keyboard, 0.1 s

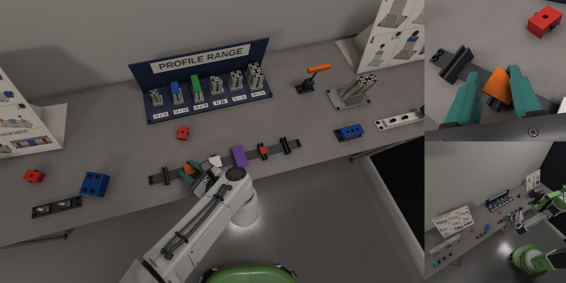R -74 608 138, -64 57 51, 62 0 79, 36. Base. Camera 654, 0 93 36, 100 0 0

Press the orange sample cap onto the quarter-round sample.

> d2 r8 w3 x11
